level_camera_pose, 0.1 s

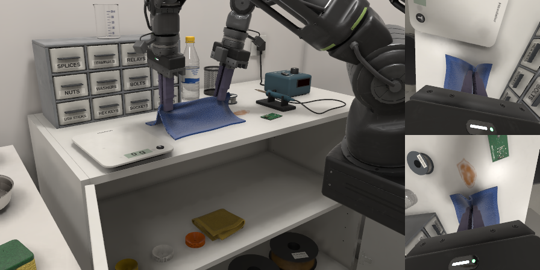R 51 261 1053, -22 97 1, 59 14 -80, 7. L -95 261 947, -2 99 16, -59 -14 80, 6. Camera 1130, 0 34 94, 100 0 0
R513565513478597501559514420007 L476565487498599516441486580006

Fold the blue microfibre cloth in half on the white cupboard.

R513555512471595511556526421006 L475555486491596525444474579007
